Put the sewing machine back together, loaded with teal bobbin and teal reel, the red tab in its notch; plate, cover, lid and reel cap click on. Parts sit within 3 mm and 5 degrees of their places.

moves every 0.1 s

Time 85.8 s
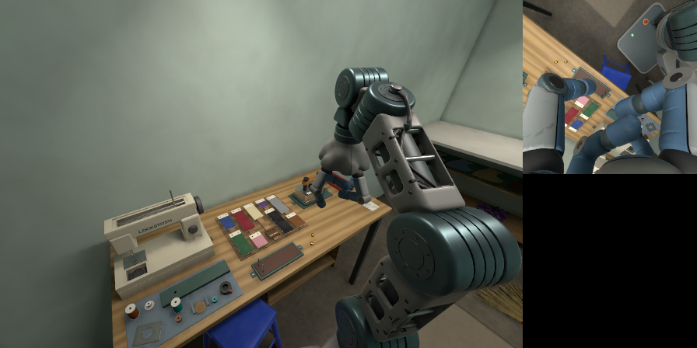C533 R545584354500600500411500454058t500461657i521500625m500539657r523500598e556555292

R492507500500507500500 B500500500
R482516501500515500500
R472523501500522500500
R467528501500528500500
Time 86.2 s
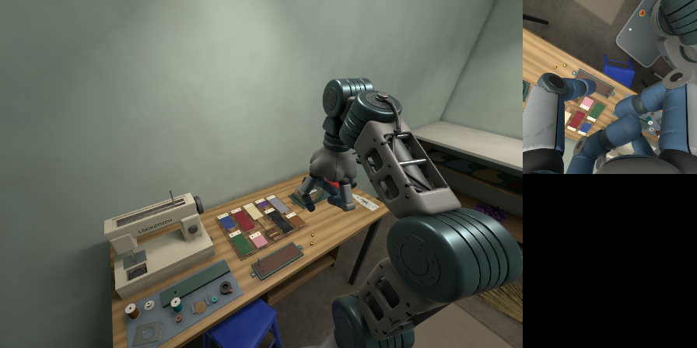C533 R539590354500600500404500472058t500461657i521500625m500539657r523500598e556555291

R464531502500531500500
R462532502500531501500
R462532502500532501500
R463532501500532500500
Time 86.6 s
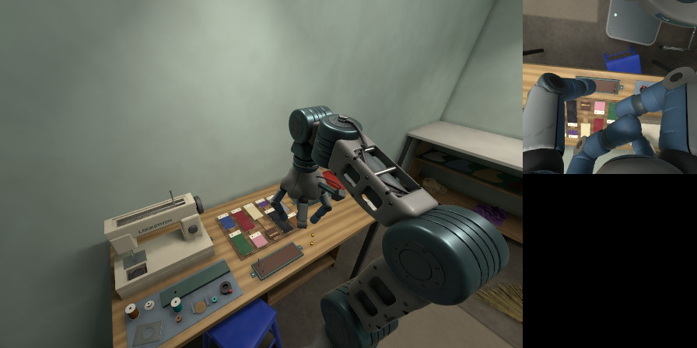C533 R523604355500600500402500517058t500461657i521500625m500539657r523500598e555556293

R462533501500532500500
R462533502501532501500
R462532502501532500500
R462531502500532500500
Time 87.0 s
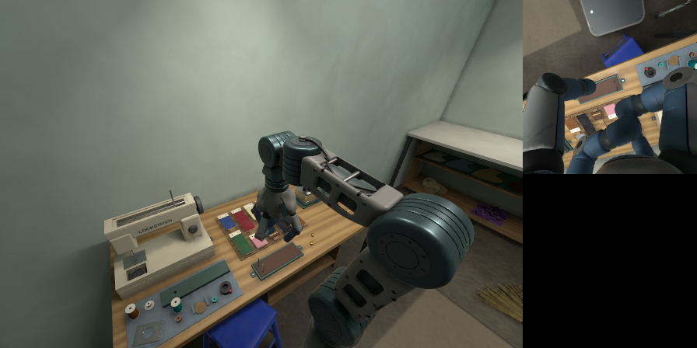C533 R507618355501600500420501560058t500461657i521500625m500539657r523500598e550556298

R462532502500532501500
R462532502501532501500e482497520
R462532501501532501500
R462533502500532501500
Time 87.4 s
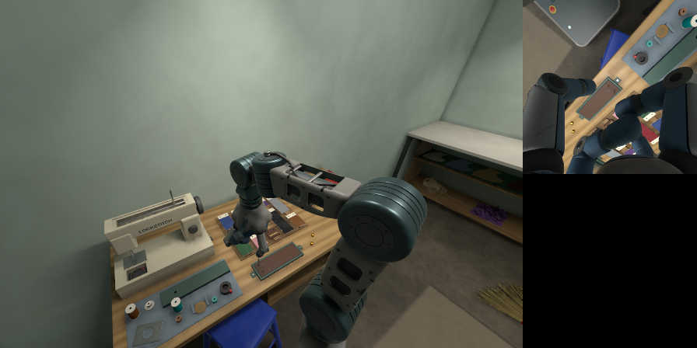C533 R491632356501600500457500590058t500461657i521500625m500539657r523500598e542555307

R462533502500531502500
R462533502500531501500
R463533502500532501500
R463535502500531499500
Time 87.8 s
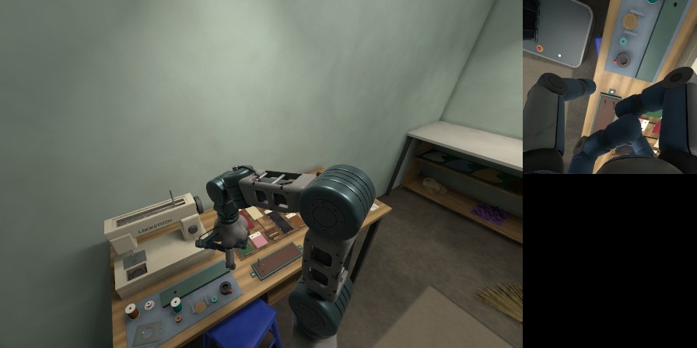C533 R475646356501600499502501600058t500461657i521500625m500539657r523500598e527555316

R467544502499526492500
R473553502497520485500
R483559502495512480500
R493559502495504480500
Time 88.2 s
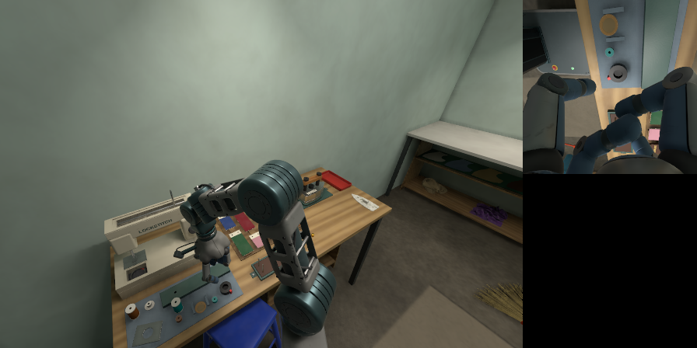C533 R464667357520598493532501595058t500461657i521500625m500539657r523500598e500561329

R499551501496500487500
R500538501498499494500e473523515
R501520501
R501507500
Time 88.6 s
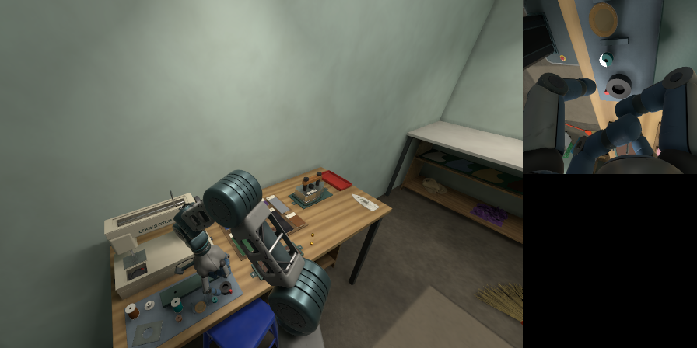C533 R464683357533594489532500595058t500461657i521500625m500539657r523500598e484570336

hold
hold
R502508503
R502516504
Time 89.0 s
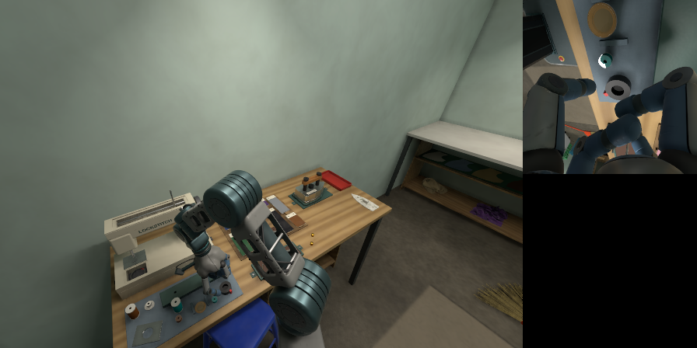C533 R464685357532594489531500595058t500461658i521500625m500539657r523500598e484571337

R502520504
R501518503
R501514501
R500509500
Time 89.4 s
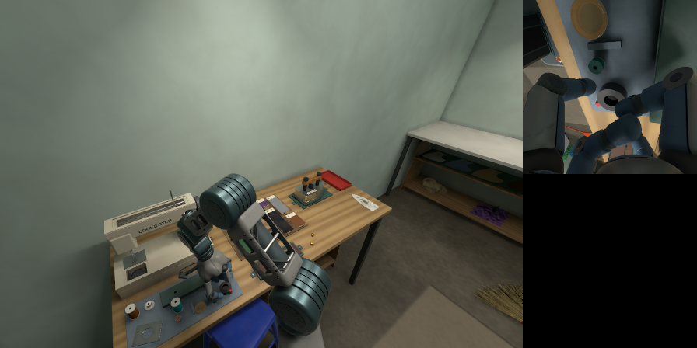C533 R465692358532594489531500595058t500461657i521500625m500539657r523500598e481575339

R500505500
hold
hold
hold
Rt500510500m500490500
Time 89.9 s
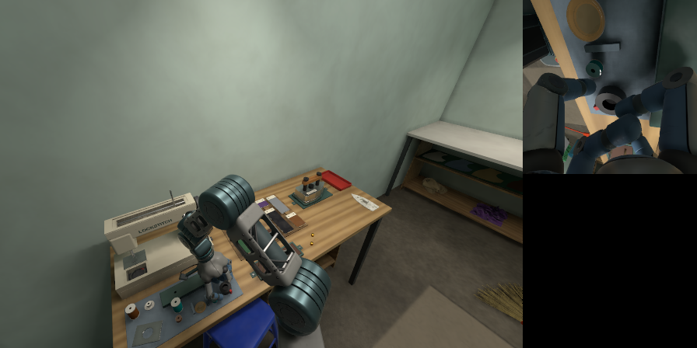C533 R465693358532594489531500595058t500461657i521500625m500539657r523500598e480576340

hold
Rt500508500
hold
hold
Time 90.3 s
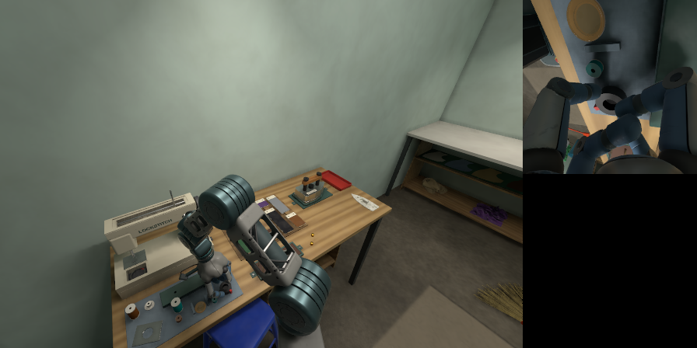C533 R465693358532594489531500595039t500471658i521500625m500529658r523500598e480576340

Rt500502500m500498500
Rm500496500
Rt500502499m500495499
Rt500502499m500495499
Rt500502498m500495498
Rt500503498
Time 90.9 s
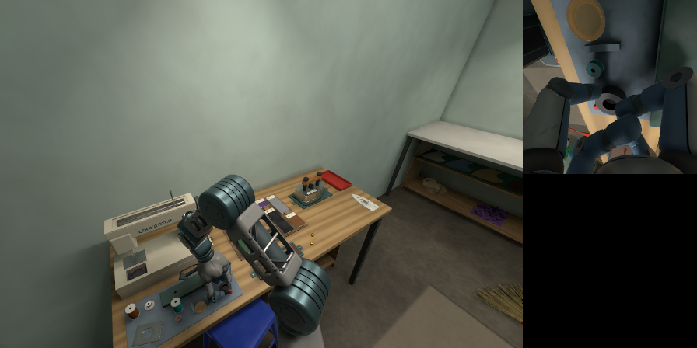C533 R465693358532594489531500595038t500471657i521500625m500528658r523500598e480576340

hold
R500498500
R500490500
R499479500
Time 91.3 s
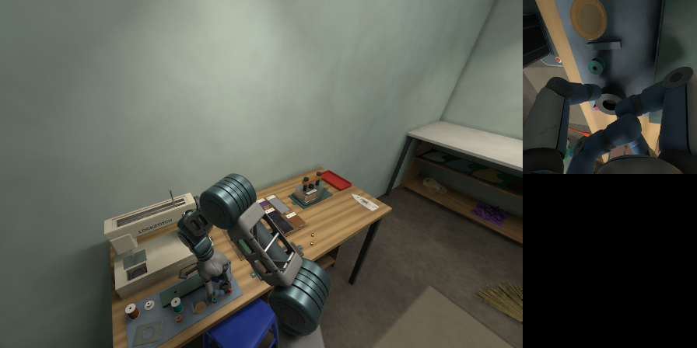C533 R465691358532594489531500595038t500472657i521500625m500528658r523500598e481575339

R494467499500496501500
R487461499499490503500
R476466498499481505500
R467477498499475506500
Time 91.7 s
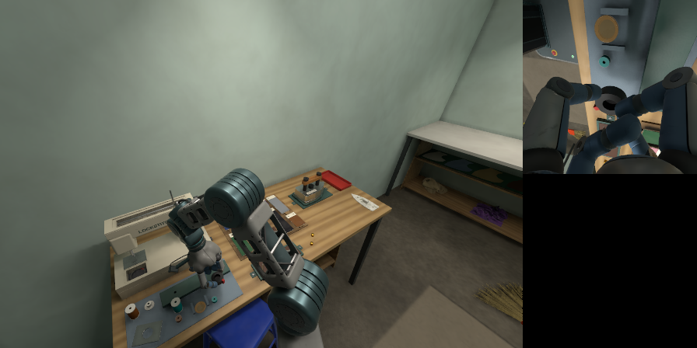C533 R459677358529595493517502599038t500472657i521500625m500528658r523500598e486568333

R462487497499472505500
R462494497499471505500
R463496497500471505500
R463496497501471504500
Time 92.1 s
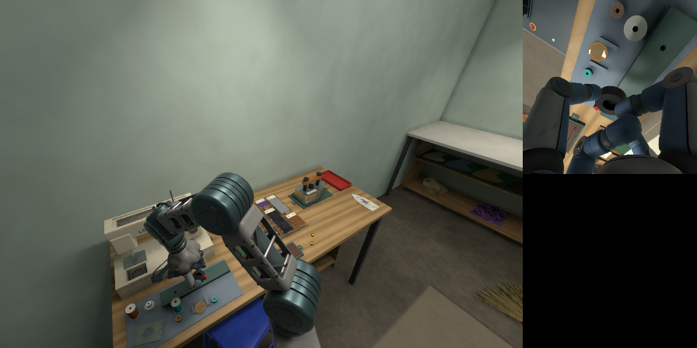C533 R443674357522597503475503597038t500472657i521500625m500528658r523500598e481568329

R463496497501471503500
R462497497501471503500
R463497498502471503500
R463496497503471502500
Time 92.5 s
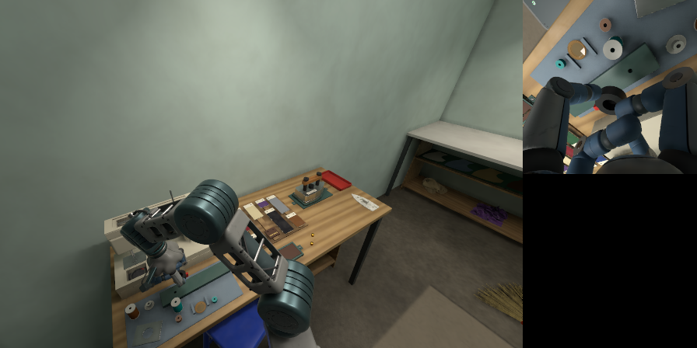C533 R425672356514598514433499574038t500472657i521500625m500528658r523500598e474570325

R463496497504471501500
R463496497505471500500
R463497497505471499500
R462496498505471498500
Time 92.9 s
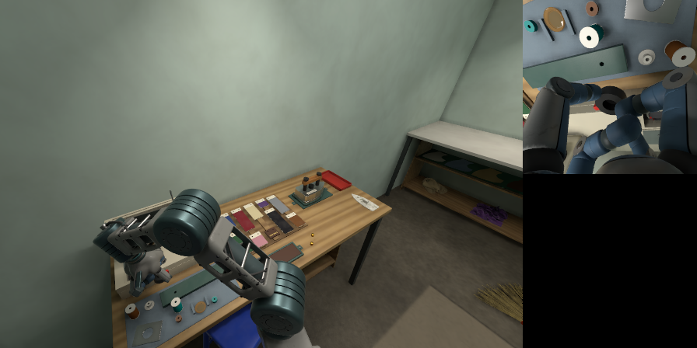C533 R409670355506597524408496539038t500472657i521500625m500528658r523500598e465572321

R461498499506472497500
R459499502507472497500
R457504511506476498500
R456510520505481498500
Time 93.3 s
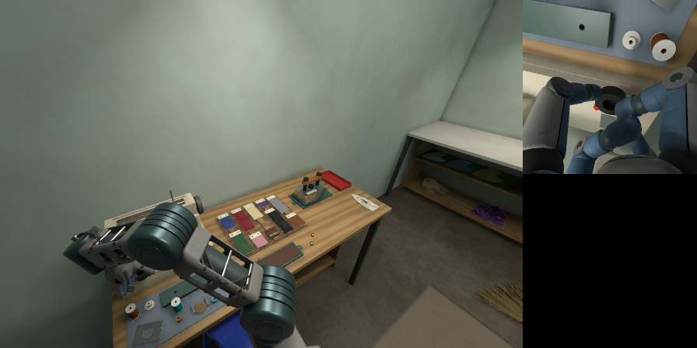C533 R391671359499594533400498503038t500472657i521500625m500528658r523500598e454578318

R465513525503489499500
R476512522e481524508
R489506513e490516506
R497502505
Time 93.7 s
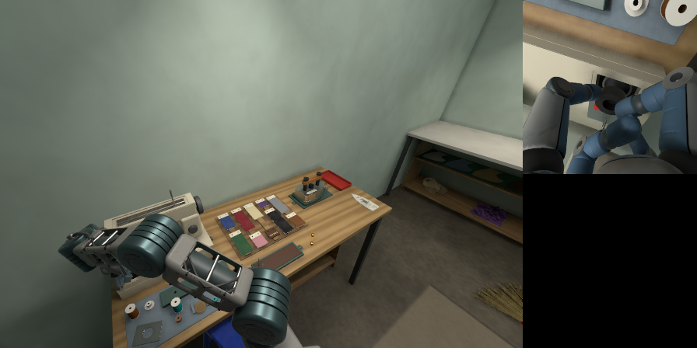C533 R382675365498594534400499496038t500472657i521500625m500528658r523500598e444587320

hold
hold
hold
hold
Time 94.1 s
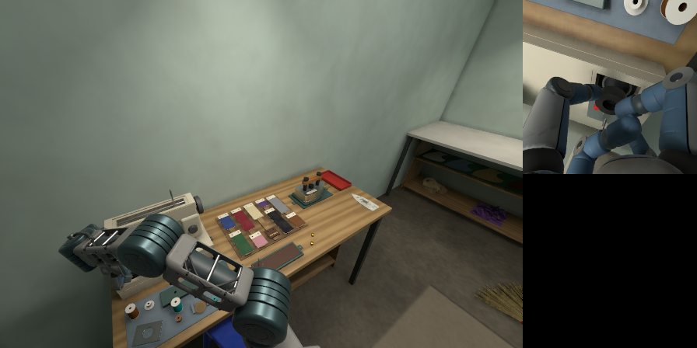C533 R382675366498594534400499496038t500472657i521500625m500528658r523500598e445587320

R499507500500499500500
R499514500501498500500
R500514501
R500509500500499501500
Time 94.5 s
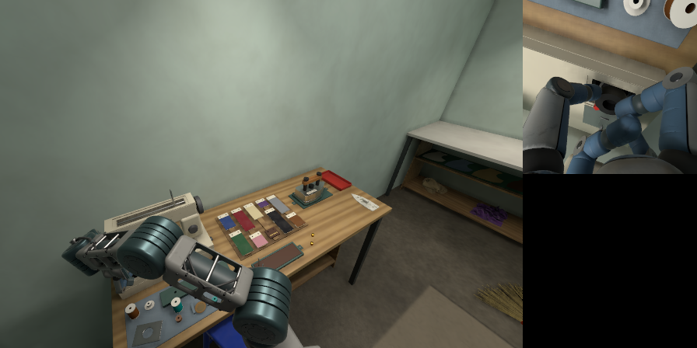C533 R382679366497594535400499494038t500472657i521500625m500528658r523500598e444589320

R500504500
R500502500
hold
hold
hold
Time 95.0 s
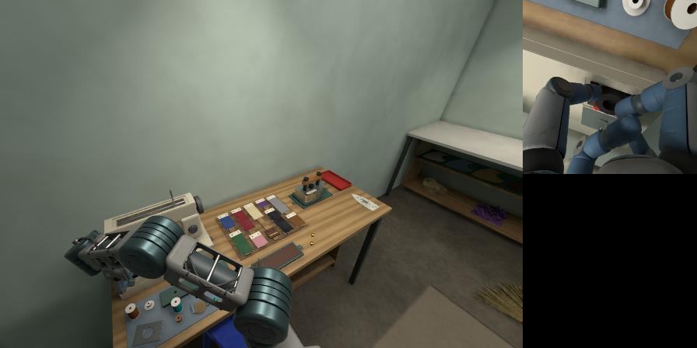C533 R382680366496594535400498494038t500472657i521500625m500528658r523500598e444589321

Rt500492501m500501500
Rt500488502m500501500
Rt500486502m500500501
Rt500491502m500499500
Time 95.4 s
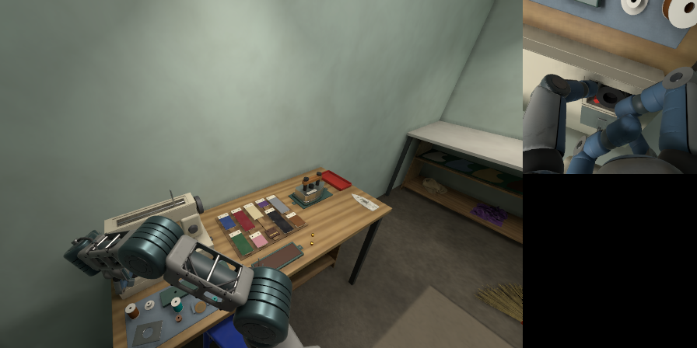C533 R381680365496594535400498493046t500464658i521500625m500529658r523500598e444589320

Rt500495502m500499500
Rt500499502
Rt500503501
Rt500505501
Rt500506499
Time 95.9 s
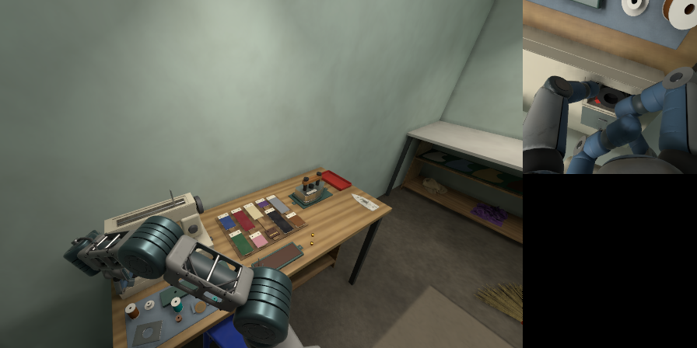C533 R382680366496594535400498494041t500468659i521500625m500528658r523500598e444589320

hold
Rt500500498m500501500
Rt500497499
R500498499m500502499
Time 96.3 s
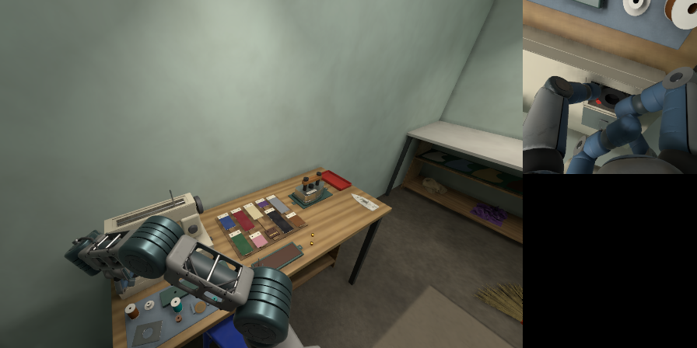C533 R382680366496594535400498494041t500469657i521500625m500529658r523500598e444589321

R502490498500502500500t500498501
R506481494499504500500
R516475483497511500500m500501500
R529476473496519501500
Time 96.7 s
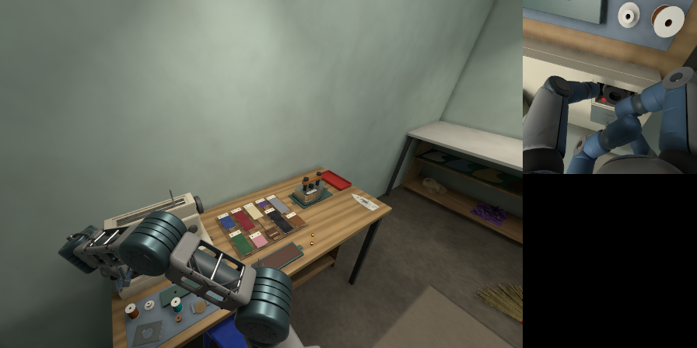C533 R385674362499594533400498502043t500468658i521500625m500530657r523500598e447585319

R544483473496522501500
R556492479497522500500
R562501488497519499500
R564506492497517499500
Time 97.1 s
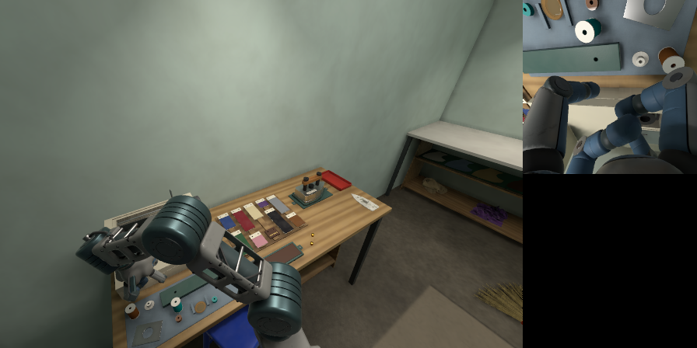C533 R410670353508596528406497534043t500468658i521500625m500530657r523500598e462573317

R565508494498516499500
R565508494498516499500
R564508494498515499500e541486504
R564509494498515499500e540489504
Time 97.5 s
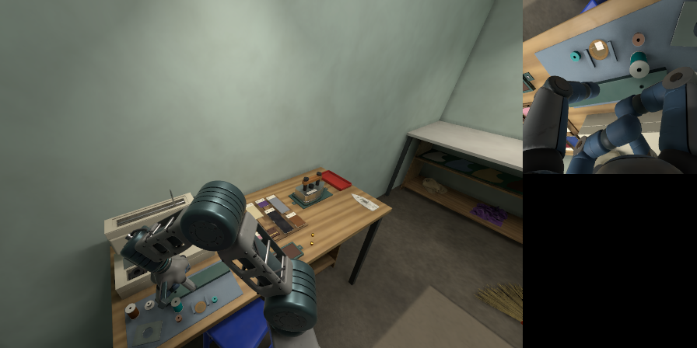C533 R434673350513596525414498552043t500468658i521500625m500530657r523500598e479566319

R561514495499515499500e534492503
R554519495499513499500
R535526497499508499500
R517528499499504499500
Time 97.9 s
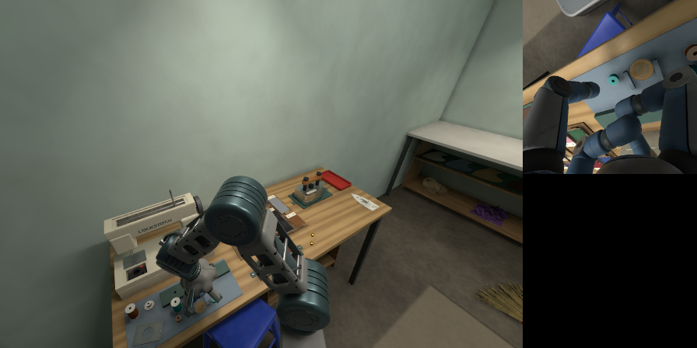C533 R456682348518596521425499566043t500468658i521500625m500530657r523500598e488564320

R505519499
R501507500
hold
hold
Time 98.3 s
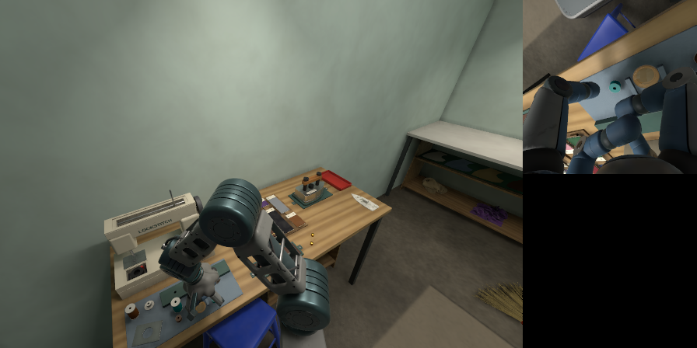C533 R457686348518596520426500567043t500468658i521500625m500530657r523500598e486566321

hold
hold
R500507499500505500500
R500515498501508500500
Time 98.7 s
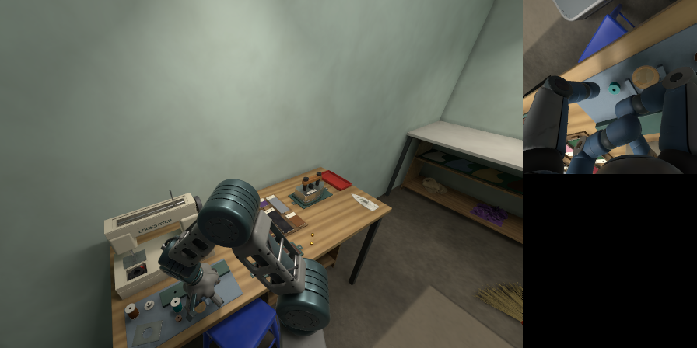C533 R457688348519596519429500570043t500468658i521500625m500530657r523500598e485567321

R499518498501507500500
R499516499500504500500
R500512500
R500508500
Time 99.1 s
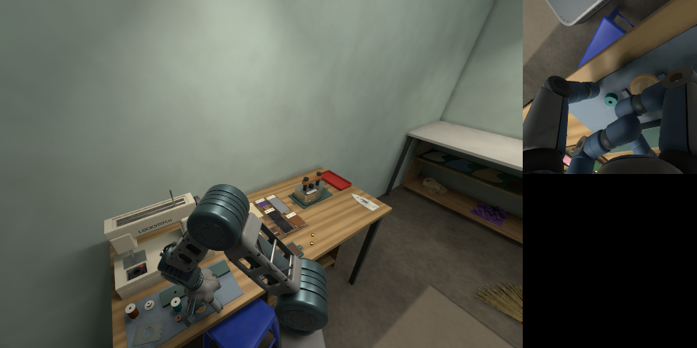C533 R457694348521596519433500574043t500468658i521500625m500530657r523500598e480571322

hold
R500501500
hold
hold
Rt500512500m500489500
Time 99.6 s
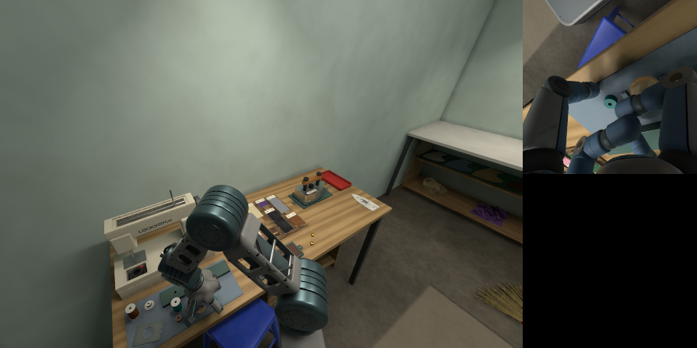C533 R457694348520596519433500574043t500468658i521500625m500530657r523500598e479571323

Rt500514500m500488500
hold
Rm500495500
hold
hold
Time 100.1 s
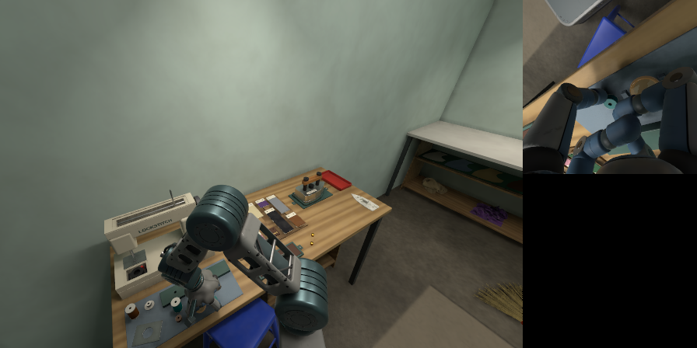C533 R457694348520596519433500574019t500481658i521500625m500519658r523500598e479571323

Rt500501499m500498500
Rt500502499
Rm500497499
Rt500502499
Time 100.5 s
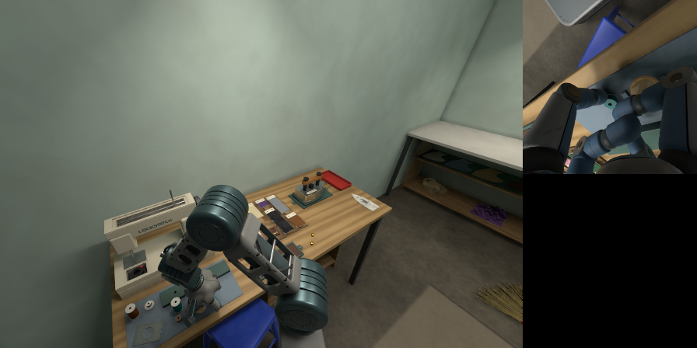C533 R457694348520596519433500574017t500482657i521500625m500518658r523500598e479571323

Rm500496498
Rt500502499
R500498500t500502500m500496498
R500489500
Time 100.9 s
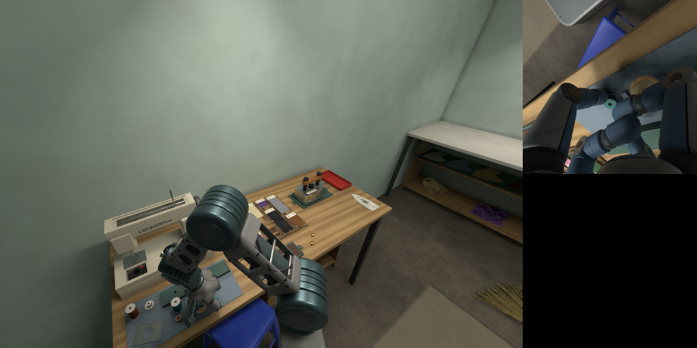C533 R457694348520596519433500574017t500482657i521500625m500518658r523500598e479571323

R498479500500499500500
R489468501499495500500
R476462502499490501500
R459469504498483501500
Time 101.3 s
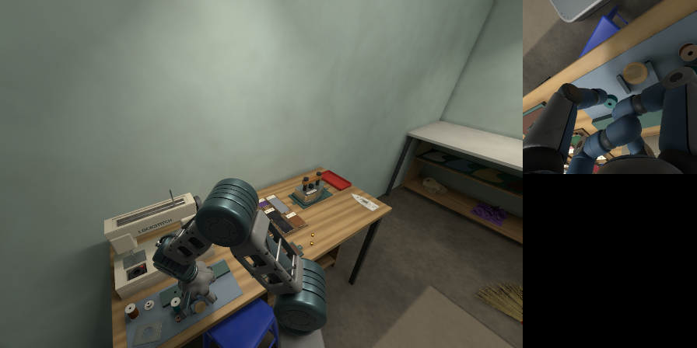C533 R452682348518596519427500569016t500482658i521500625m500517657r523500598e485565321

R446480505498476501500
R439488507499473501500
R437490507500473502500
R438491506500473502500
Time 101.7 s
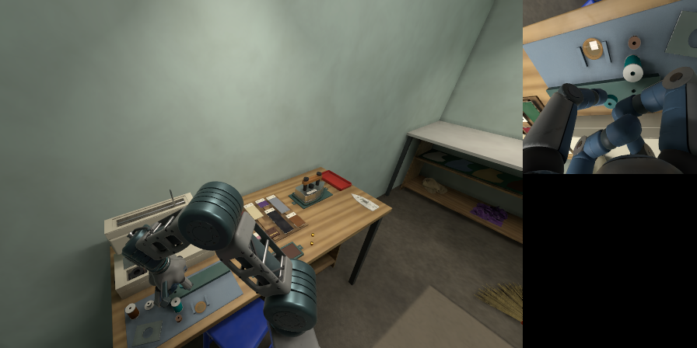C533 R427675351508597522407500538016t500482658i521500625m500517657r523500598e476568320

R438492507501473502500
R438493508502474501500
R439494511503475501500
R442501518503480501500
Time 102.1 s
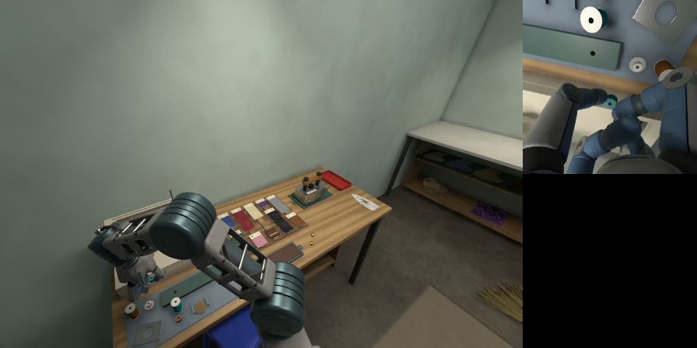C533 R401672354498597525400498500016t500482658i521500625m500517657r523500598e461575320

R449508525502486501500
R461512527501492501500
R474512523
R487507514
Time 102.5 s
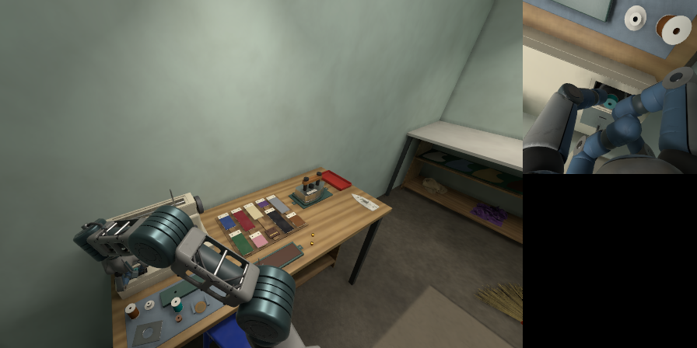C533 R384675363495597525401499486016t500482658i521500625m500517657r523500598e448586324

R496503506
hold
hold
R500500500501500501500
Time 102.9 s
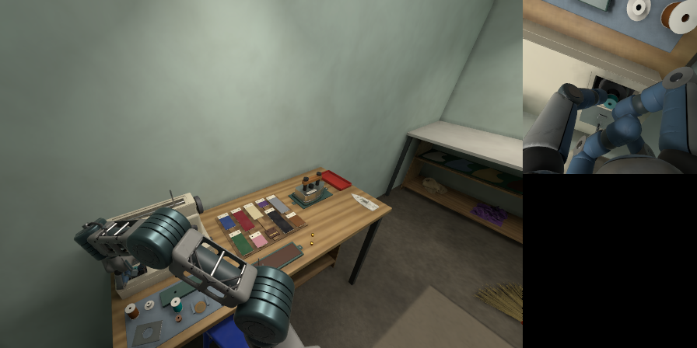C533 R382677366494596526401498487016t500482658i521500625m500517657r523500598e447587324

hold
hold
R500506500499500498500
R500511499499500496500
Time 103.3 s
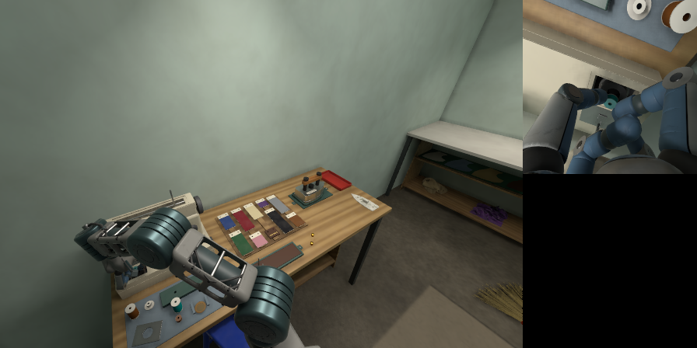C533 R382677366494596526401497487016t500482658i521500625m500517657r523500598e447587324

R499509499e494510500
Re499505500
hold
hold
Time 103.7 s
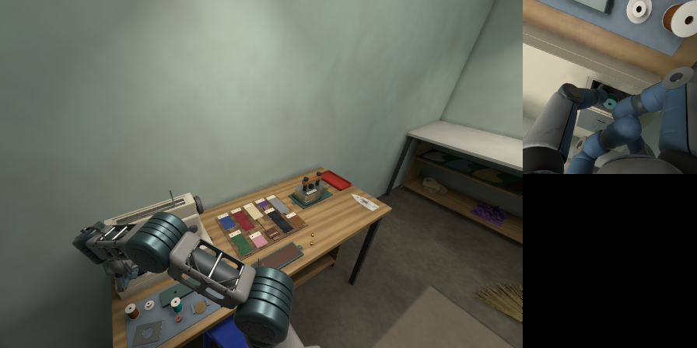C533 R382680365497597526401500487016t500482658i521500625m500517657r523500598e445590324

hold
R500500501499500499500
R499500502
R498500501500500499500
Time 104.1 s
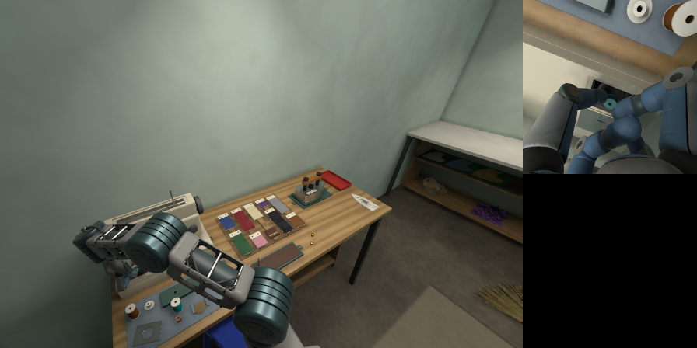C533 R382680366498597525401501487016t500482658i521500625m500517657r523500598e444591324

hold
hold
hold
R501500501
hold
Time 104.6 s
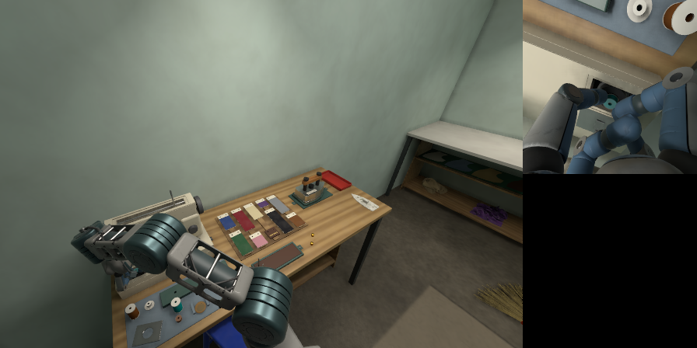C533 R382680366498597525401502487016t500482658i521500625m500517657r523500598e444591324

hold
hold
hold
Rt500489499m500508500
Rt500484499m500511500
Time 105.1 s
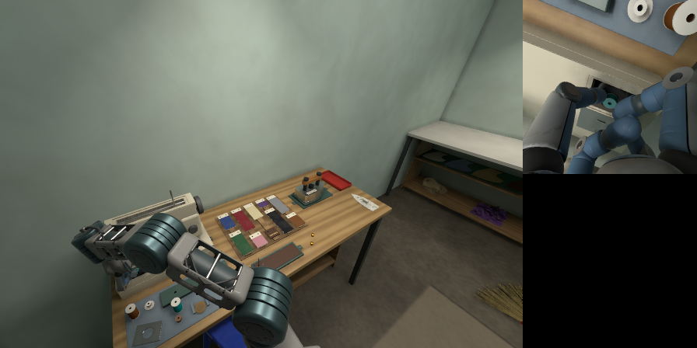C533 R382680366498597525401502487025t500476657i521500625m500520657r523500598e444591324

Rt500486499m500510500
Rt500501500m500502500
Rt500508501m500497500
Rt500509501m500495500
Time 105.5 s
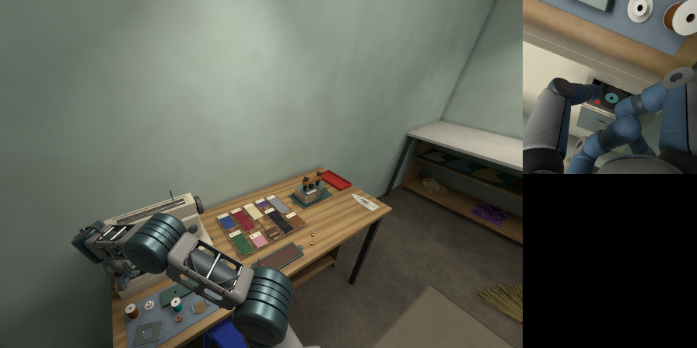C533 R382680366498597525401502487032t500474658i521500625m500525657r523500598e444591324

Rt500505500
hold
hold
R500492500t500501500
R500485500
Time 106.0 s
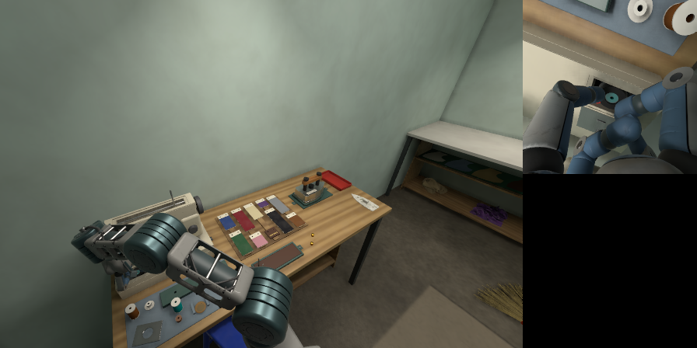C533 R382679366498597525401502487026t500477658i521500625m500522657r523500598e444590324

R500488500
R501496500
hold
hold
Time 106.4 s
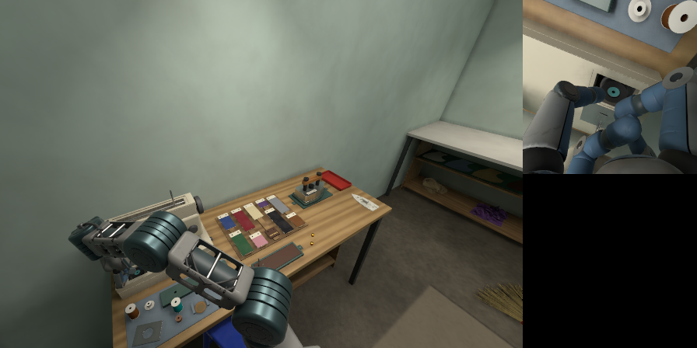C533 R382676366498597525401502486025t500478658i521500625m500522657r523500598e445589324

Rt500487500m500489500
Rt500473501m500478489
Rt500454504m500477487
Rt500452500m500479486
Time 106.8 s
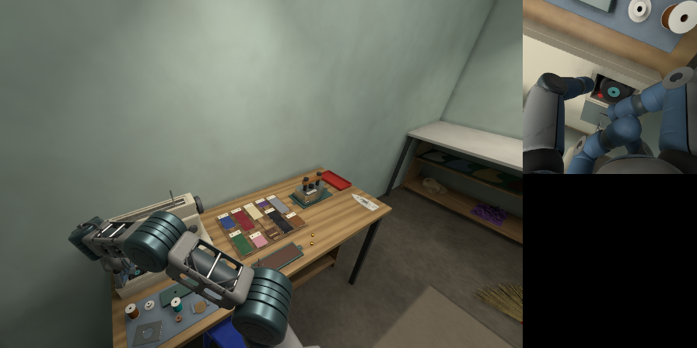C533 R382676366498597525401502487035t500449661i521500625m500504650r523500598e445589324

Rt500463497
Rt500479496
hold
hold
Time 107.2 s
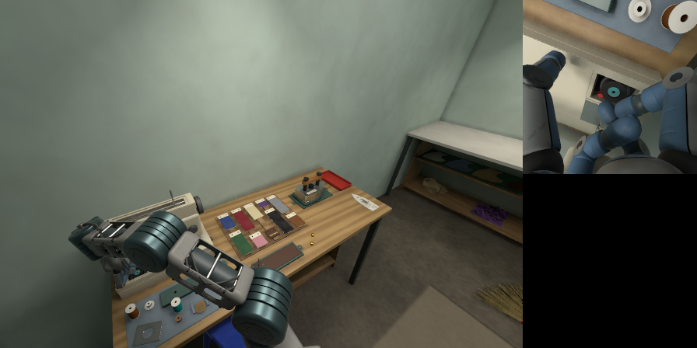C533 R382676366498597525401502487061t500412658i521500625m500492642r523500598e445589324

hold
R501501494500490497500
R502503489499479494500
R503504485499472493500
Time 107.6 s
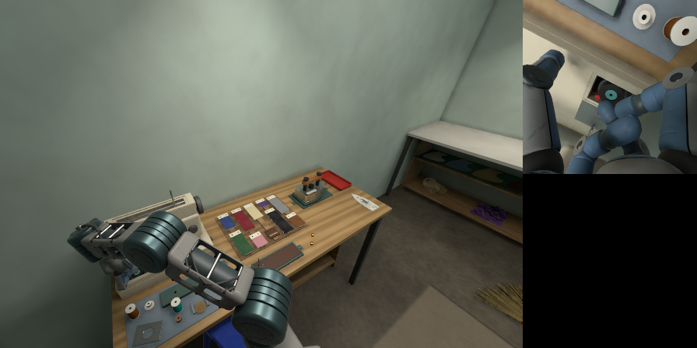C533 R382676364499597525403505477062t500411658i521500625m500492642r523500598e445588323

R504505485499471493500
R504505485498471493500
R503505484498471493500
R503505484498471493500
